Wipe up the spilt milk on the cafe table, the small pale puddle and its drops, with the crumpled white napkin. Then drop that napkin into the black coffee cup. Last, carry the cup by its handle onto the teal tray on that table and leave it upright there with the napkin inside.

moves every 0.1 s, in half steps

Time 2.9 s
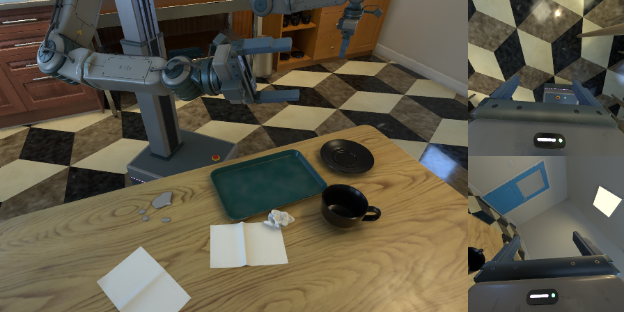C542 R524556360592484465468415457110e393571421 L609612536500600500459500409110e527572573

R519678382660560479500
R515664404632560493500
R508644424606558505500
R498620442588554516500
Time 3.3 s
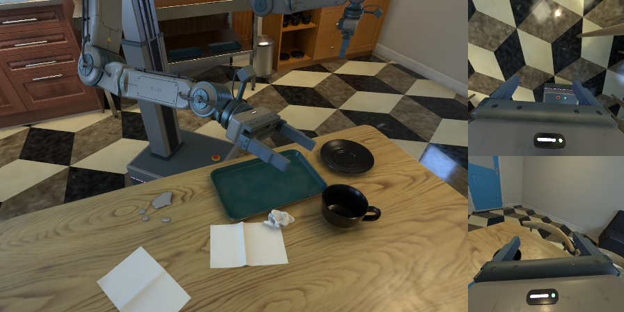C542 R527585341574521436441475424110e411578427 L609612536500600500459500409110e527572573

R490600460574548524500
R486584476566544528500
R486572492562540528500
R486560508558536528500
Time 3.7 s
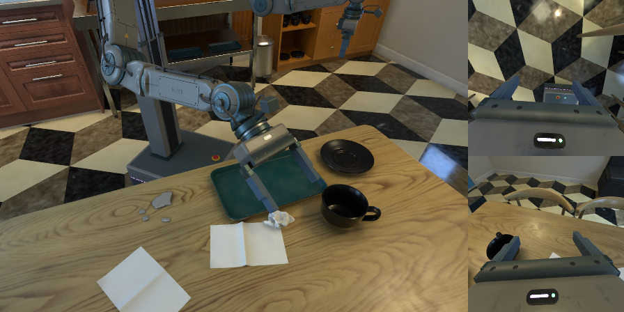C542 R526602335550557435423495436110e426576426 L609612536500600500459500409110e527572573

R486548522554532526500
R486538532552528526500
R488528538548524524500
R490518542544522522500
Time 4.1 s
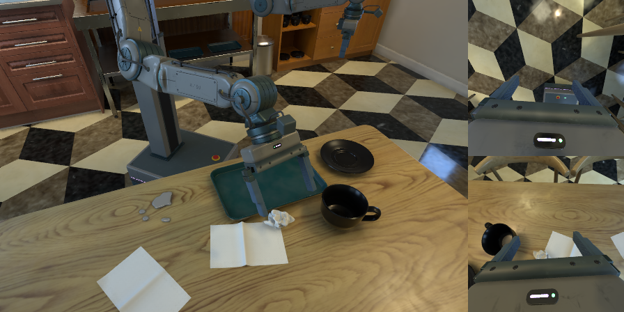C542 R524610339530581450413501450110e438572425 L609612536500600500459500409110e527572573

R492512546540518520500
R492506546534516518500
R494500542530514516500
R494496538526512514500
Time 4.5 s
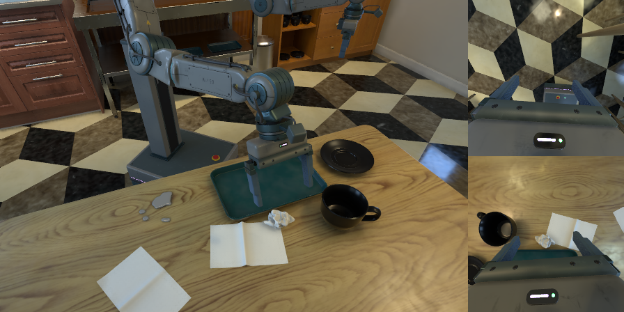C542 R523612345517592465409502459110e446568424 L609612536500600500459500409110e527572573

R496494532522508512500
R496494526516506510500
R498494520510504506500
hold
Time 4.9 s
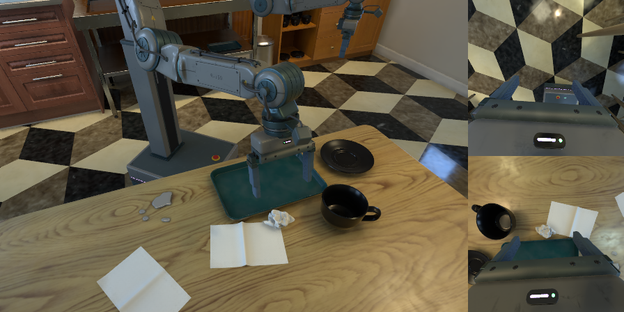C542 R523612350509597476407500464110e450565424 L609612536500600500459500409110e527572573

hold
hold
hold
R498496502500500500500
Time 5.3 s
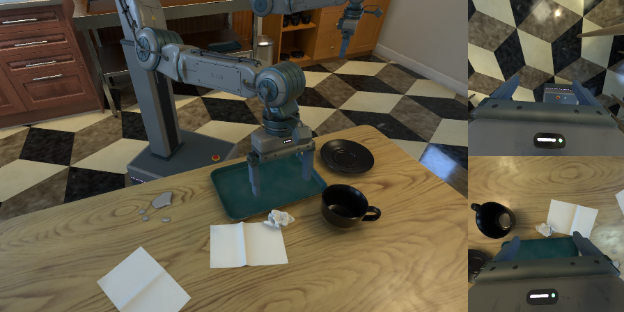C542 R522612351509597477407500464110e450565424 L609612536500600500459500409110e527572573

R498504504500500500487
R498526504
R500552506500500500468
R502576506
